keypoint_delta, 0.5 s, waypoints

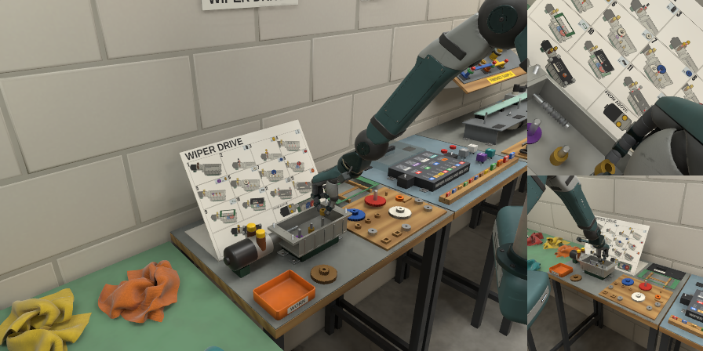R 139 522 914, -4 100 -4, -66 0 75, 3, tips 15 35 124, 16 61 125, 7 45 62. Base. Camera 1472, -2 41 91, 100 4 0

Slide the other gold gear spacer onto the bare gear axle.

R500504498497501505503501498t501511496i502490497m500500500 B500500500
